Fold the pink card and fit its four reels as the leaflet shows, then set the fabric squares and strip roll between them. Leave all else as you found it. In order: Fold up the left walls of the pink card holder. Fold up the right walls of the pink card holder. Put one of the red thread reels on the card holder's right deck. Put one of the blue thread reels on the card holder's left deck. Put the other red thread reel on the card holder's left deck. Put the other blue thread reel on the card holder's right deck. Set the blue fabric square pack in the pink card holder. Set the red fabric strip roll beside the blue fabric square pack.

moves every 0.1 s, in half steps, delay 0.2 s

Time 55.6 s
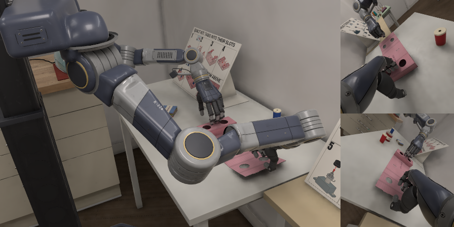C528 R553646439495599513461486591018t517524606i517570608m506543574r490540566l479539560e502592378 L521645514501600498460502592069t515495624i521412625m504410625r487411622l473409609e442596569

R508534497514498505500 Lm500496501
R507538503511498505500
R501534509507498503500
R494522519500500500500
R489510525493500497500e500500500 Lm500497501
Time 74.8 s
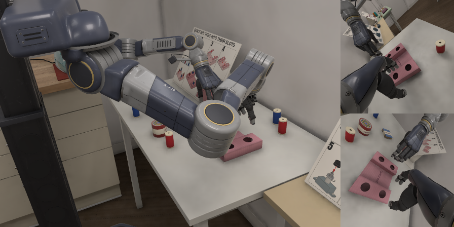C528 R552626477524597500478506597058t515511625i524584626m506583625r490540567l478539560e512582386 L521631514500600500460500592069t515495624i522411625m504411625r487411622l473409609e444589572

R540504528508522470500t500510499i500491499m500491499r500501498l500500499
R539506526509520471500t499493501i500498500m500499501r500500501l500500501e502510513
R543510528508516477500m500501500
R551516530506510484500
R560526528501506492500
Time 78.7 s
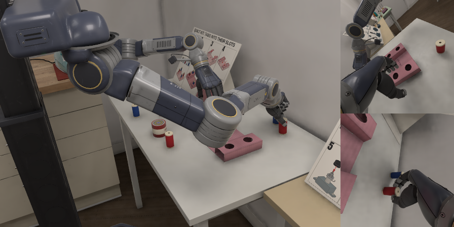C528 R585643493553585499502500600022t515528624i524565626m506565625r490540563l479539557e516589404 L521631514500600500460500592069t515495624i522411625m504411625r487411622l473409609e444589572

Rr500500497l500501498
Rt502514496r500501497l500500498
R497480500
R497448500r500501498l500501498
R496426498
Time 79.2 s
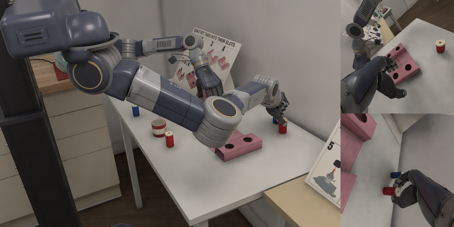C528 R585642493553585499502500600022t515528624i525564625m506565625r490541558l479539553e516588404 L521631514500600500460500592069t515495624i522411625m504411625r487411622l473409609e444589572

R492420496
R473432487500502500500r499501499l500501499e505470472
R445454471500508500500e492486451
R421476458500512500500e477508440
R412490453500512500500r500501499l500501499e467522440
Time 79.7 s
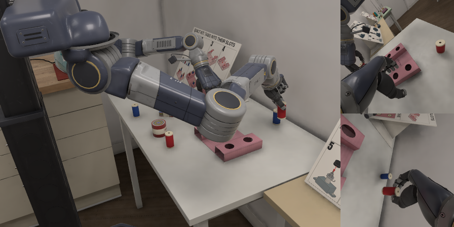C528 R576624489553585497506500600022t515528624i525564625m506565625r490542557l478541551e517582396 L521631514500600500460500592069t515495624i522411625m504411625r487411622l473409609e444589572

R409498452500512500500e461526446
R407500453500512500500e458530452
R415510458498512501500e456534460
R431528466498510501500e457538472
R455536478
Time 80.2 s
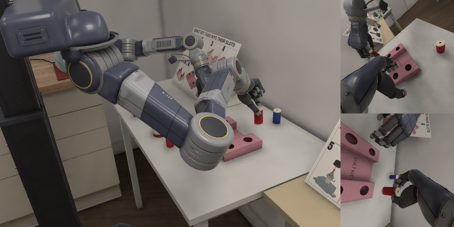C528 R553625476553584491517500599022t515528624i525564625m506565625r490542556l478542551e506589381 L521631514500600500460500592069t515495624i522411625m504411625r487411622l473409609e444589572

R479534491498502501500
R494524499
R500512500
R498504501
R497500500
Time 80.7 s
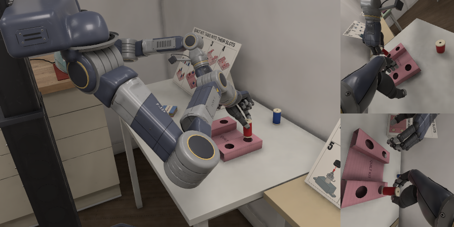C528 R549631474552585490519500598022t515528624i525564625m506565625r490542556l478542551e500595379 L521631514500600500460500592069t515495624i522411625m504411625r487411622l473409609e444589572

hold
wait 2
R500506503
R501514504t503514496i498491497r500501500
R499520506
R500522503
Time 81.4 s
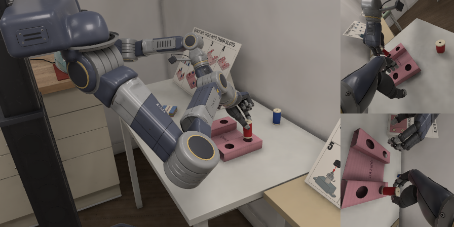C528 R549633475552585490518500598022t515528624i525564625m506565625r490543556l478542551e500596379 L521631514500600500460500592069t515495624i522411625m504411625r487411622l473409609e444589572

R498524501
R499528498
R499530498
R500528497
R500518497
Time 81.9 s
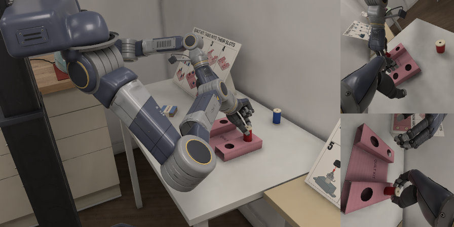C528 R550640475552585490518501598022t516528624i524564625m506565625r490543556l478542551e497599380 L521631514500600500460500592069t515495624i522411625m504411625r487411622l473409609e444589572

hold
hold
R497498500
Lt500502500i500497500m500499500r500501500
Lt500507501i501492501m500494501r500516496l501507502
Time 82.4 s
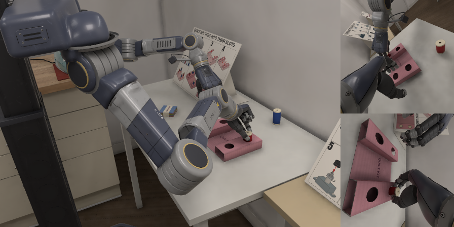C528 R550643475552585490518500598022t516527624i524564625m506565625r490543556l478542551e496600380 L521631514500600500460500592069t515495624i522411625m504411625r487411622l473409609e444589572

Lt500513500i502487500m501488501r501540480l504532498
Lt500514499i502488499m502485500r503545456l507551478
Lt500509498i501492498m502489499r503528453l505541455
Lm501494499r502509471l502517458
Lr500501491l499499476
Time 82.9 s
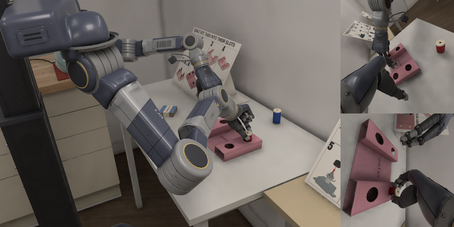C528 R550643475552585490518500598022t516527624i524564625m506565625r490543556l478542551e496600380 L521631514500600500460500592096t515510624i524396625m506397626r489457588l478455596e444589572

Lr500500498l500498493
Rt501511498i499493499m500496499 Lr500499496l501499496
Rt500504500i500498500m500499500
Rt500499500i500501500m500501500 Lr500500498
Rt500498500i500502500m500502500 Lr500500499l500500499
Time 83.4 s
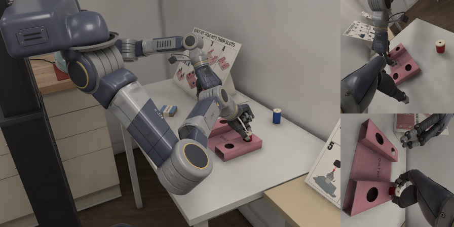C528 R550643475552585490518500598023t516527624i524565626m506565625r490543556l478542551e496600380 L521631514500600500460500592096t515512623i523397625m506394625r490460568l479461561e444589572

Rt500497499i500503499m500503499
Rt500496500i500504500m500504500
Rt500495500i500507500m500506500r500498503l501498503
Rm500505500r500499503l500499503
Ri499504500r500498506l501498506
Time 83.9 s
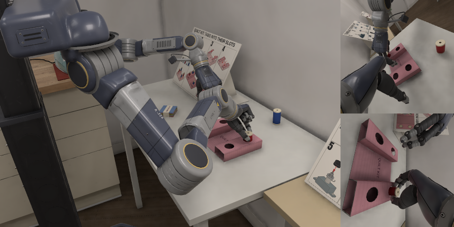C528 R550643475552585490518500598032t516523624i524569626m506569625r490543556l478542551e496600380 L521631514500600500460500592096t515512623i523397625m506394625r490460566l479461560e444589572

Rm500502500r500499504l500499503
R498492497l501498503 L502496499500500497500t500496501i500503500m500504500
R504458485r500500502l501499503 L521480495504498492500t500489501i500510500m500512500
R509424469503502500500t499500500r500500502e518454470 L545464490507496485500t500487501m500512500e532472497
R518422443503508500500r500500502e506452456 L569474487511496477500t500487500i501506498m500512500e541472488
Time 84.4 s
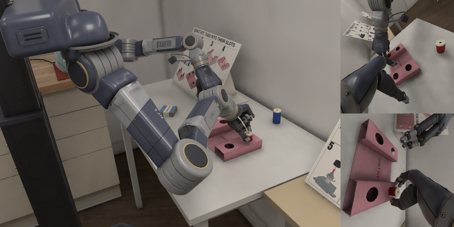C528 R550641474552585490518501598039t516520624i523574626m506574625r490541562l479539557e497598379 L522631514501600501460500592096t515510624i523401626m506396625r490460566l479461560e446588572

R527436421504514502500r500500502 L586490482515496469500t500488500i501508499m500512500e545484477
R534456407505520504500l500500501 L595498481515496467500t500493500i500505500m500508500e547490469
R535470398507524503500 L598500481517494466500t500488500i499507501m500505500r500500499l500500499e546492464
R537476394507526503500 L597502484517494466500t500497500i500504500m500503500r499500500l500501500e544494461
R537476394507526503500 L593506485517496466500t500491499i500506499m500506499r500500499l500500499e541494461
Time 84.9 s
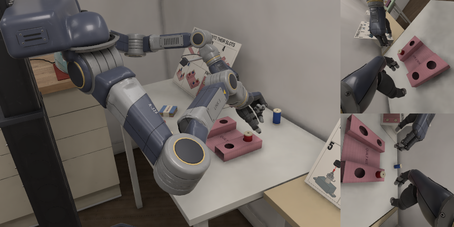C528 R557625455549586487530497595040t515520624i523574626m506574625r490541565l479539559e491589365 L545626511525596513456499590062t515491624i524414625m506415625r490460566l479461559e458583566

R537476394507524503500 L588510488513496471500t502476496i499513499m500514498r500500497l500499498
R535478401507522503500 L583516492510496476500t500495500i500503500m500503500r501500500l501500500
R518486440504514502500 L579526500t500509501i500497501m500496501r500500501l500500501
R504494482 L572536505503500493500i501494500
L559532507l500500501
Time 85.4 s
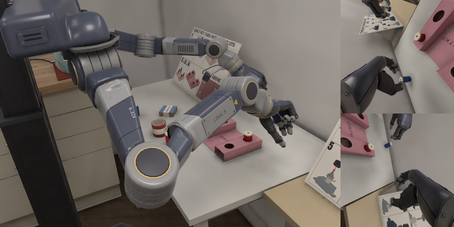C528 R567619426544588483551492586040t515520624i523574626m506574625r490541565l479539560e480585356 L571629508547585526452500588036t516475623i523424625m506424625r490460565l479461558e469582552

L542524507
L521512505
L504504502
hold
hold
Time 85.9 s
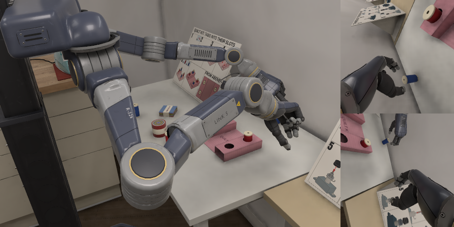C528 R567619426543588482551492585040t515520624i523574626m506574625r490541565l479539560e480585356 L583635509548584526452500588054t515487625i524419625m506419625r490460566l479461560e475582541

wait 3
L496498501
hold
hold
L503518508t500496500i500504500m500504500
L508538514t500493499i500503500m500502499
L505538511t501482497i499508499m500507498r500500498l500500498
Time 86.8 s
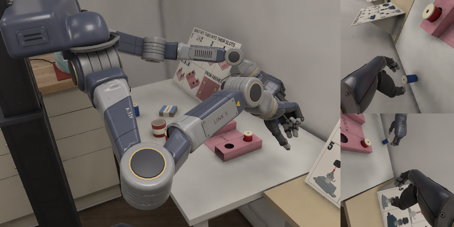C528 R567619426543588482551492585040t515520624i523574626m506574625r490541565l479539560e480585356 L583636509548584526452500588053t515487624i524419625m506419625r490460566l479461560e475583540

L501526504500500500500t500496500i500502500m500502500r500500501l501500500
L497512502t500489498i499507499m500507499r500500498l500500498
Lt499508501i500498501m500499501r500500501l500500501
L496498501
L497498500
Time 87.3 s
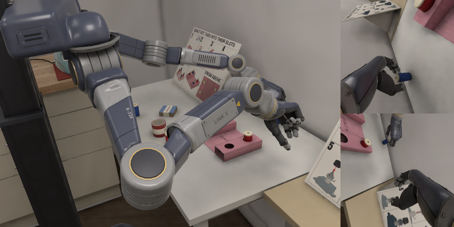C528 R567619426543588482551492585040t515520624i523574626m506574625r490541565l479539560e480585356 L585644511548584526452500588032t516473623i523427624m506426624r490460565l479461558e476585536

hold
hold
hold
hold
Lt500492501i500509500m500508501
Lt500488501i500512500m500511501
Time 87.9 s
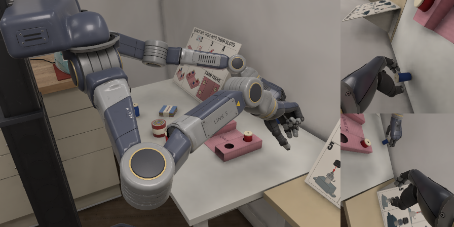C528 R567619426543588482551492585040t515520624i523574626m506574625r490541565l479539560e480585356 L585644511548584526452500588044t515482624i523424626m506423625r490460566l478461559e476585536

Lt500488500i500512500m500512500
Lt500496499i500503499m500503499
Lt501492497i500504498m500503498r500500498l500500498
Lt502486496i499506498m500505498r500500497l501500497
Lt501486496i499508498m500506498r500500497
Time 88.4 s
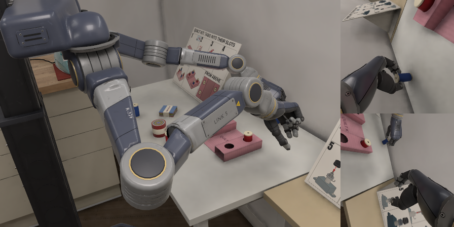C528 R567619426543588482551492585040t515520624i523574626m506574625r490541565l479539560e480585356 L585644511548584526452500588025t515473624i524434625m506434625r490460565l478461559e476585536

Lr500500497l501499497
Lr500500497
Li499508498r500500497l500500498
Lr500500497l500500498
L496476501
